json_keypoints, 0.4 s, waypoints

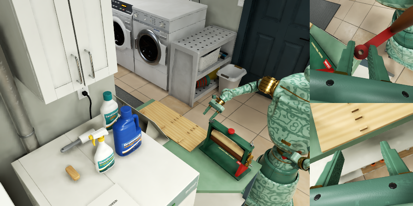R 240 -531 875, 74 -16 -65, -21 -98 1, 62. L 295 55 959, -44 -70 -56, -36 71 -61, 23. Base. Camera 1530 198 2098, -56 -56 -61, -71 70 1
{"right": {"points": [150.6, -511.2, 953.2, 248.2, -490.7, 875.0, 231.1, -570.8, 875.5]}, "left": {"points": [347.7, 139.2, 1026.3, 287.2, 70.1, 946.2, 302.7, 39.7, 972.1]}, "base": [0.0, 0.0, 0.000]}

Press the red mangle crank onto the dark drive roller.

{"right": {"points": [150.6, -511.3, 953.1, 248.2, -490.9, 874.8, 231.1, -571.0, 875.4]}, "left": {"points": [369.5, 175.5, 1027.4, 309.2, 97.5, 958.3, 324.2, 84.9, 962.3]}}
